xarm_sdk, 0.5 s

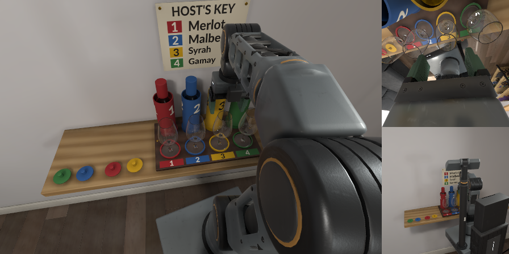R 332 -97 225, -1 0 -100, -27 -96 0, 77. Base. Camera 11 139 592, 59 -23 -77, -36 -93 0
arm.set_servo_cartesian([332.5, -96.6, 225.0, 179.8, 0.4, -15.5])
arm.set_gripper_position(700)
base.move(0.0, 0.0, 0.0)

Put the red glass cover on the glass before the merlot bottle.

arm.set_servo_cartesian([346.6, 27.9, 216.6, 180.2, 0.3, -3.6])
arm.set_gripper_position(339)
